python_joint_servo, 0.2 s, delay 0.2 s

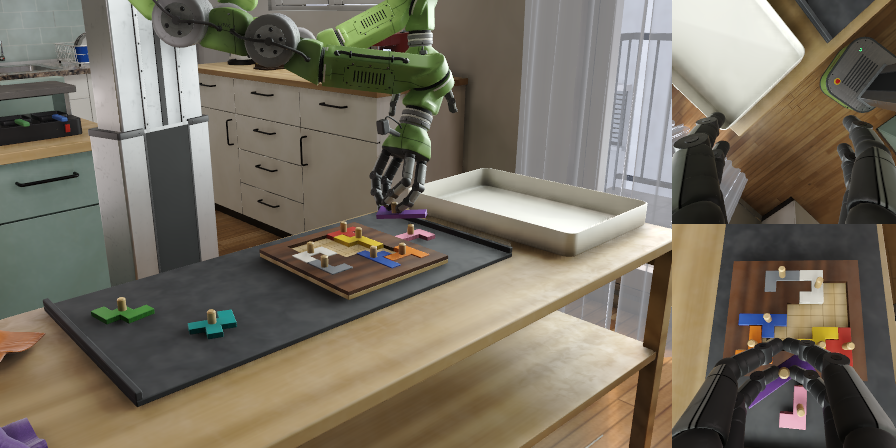R joints -32 43 21 19 114 126 -1, 556 -7 110, -7 -47 -88, -98 22 -3, 0, tips 18 -7 146, 18 6 146, -18 12 147, -18 -13 147. L joints 38 -29 87 58 125 151 114, 401 409 215, 9 -7 -99, -85 -52 -4, 126, tips 18 74 147, 18 -74 147, -18 -74 147, -18 74 147. Torso joints 785. Base. Camera 1186 -1064 484, -55 77 -32, 82 58 -2
right.servo_j([-0.557, 0.750, 0.370, 0.325, 1.988, 2.206, -0.009])
right.gripper.move(0.000)
right.move_thumb(0.018, -0.007, 0.146)
right.move_index(0.018, 0.006, 0.146)
right.move_middle(-0.018, 0.012, 0.147)
right.move_ring(-0.018, -0.013, 0.147)
left.servo_j([0.660, -0.498, 1.515, 1.004, 2.180, 2.631, 1.993])
left.gripper.move(0.126)
left.move_thumb(0.018, 0.074, 0.147)
left.move_index(0.018, -0.074, 0.147)
left.move_middle(-0.018, -0.074, 0.147)
left.move_ring(-0.018, 0.074, 0.147)
torso.move(0.785)
base.move(0.000, 0.000, 0.000)

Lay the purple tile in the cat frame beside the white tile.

right.servo_j([-0.511, 0.744, 0.373, 0.333, 1.992, 2.360, 0.158])
right.move_thumb(0.018, -0.005, 0.145)
right.move_index(0.018, 0.003, 0.145)
right.move_middle(-0.018, 0.006, 0.144)
right.move_ring(-0.018, -0.006, 0.145)
